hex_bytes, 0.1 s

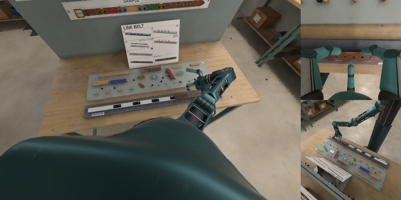R 311 681 414, -5 100 4, 93 6 -35, 56, tips 0 -36 142, 32 18 142, -32 18 142. Base. Head 19 62. Camera 713, 0 89 46, 100 0 0

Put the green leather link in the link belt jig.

8047FD7D08008008009E8800800800800800800800800800800800800800800
